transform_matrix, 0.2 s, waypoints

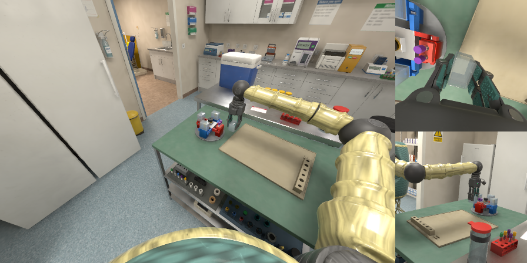R 748 -376 146, 0 -1 -100, -74 -67 1, 39. Base. Head -12 40. Camera 133 -18 647, 75 -15 -64, -20 -98 0
matrix: 0.669 -0.743 -0.002 0.748 -0.743 -0.669 -0.006 -0.376 0.003 0.006 -1.000 0.146; gripper: 0.039
base: 0.000 0.000 0.000
head: -0.201 0.694

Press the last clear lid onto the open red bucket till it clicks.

matrix: 0.682 -0.731 -0.003 0.779 -0.731 -0.682 -0.005 -0.349 0.002 0.005 -1.000 0.180; gripper: 0.024
head: -0.199 0.694
